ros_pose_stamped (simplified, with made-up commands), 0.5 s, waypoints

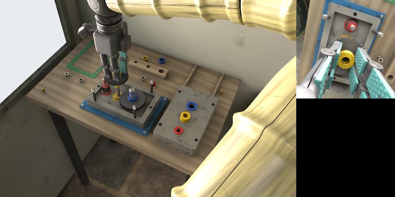R 652 -94 144, -1 -1 -100, 97 -26 0, 24. Camera 116 -295 707, 62 12 -77, 20 -98 0
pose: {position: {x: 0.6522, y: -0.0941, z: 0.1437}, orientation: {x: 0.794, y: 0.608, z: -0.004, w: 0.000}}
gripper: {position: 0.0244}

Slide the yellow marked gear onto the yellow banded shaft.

pose: {position: {x: 0.6519, y: -0.0922, z: 0.1308}, orientation: {x: 0.794, y: 0.608, z: -0.003, w: 0.001}}
gripper: {position: 0.0000}
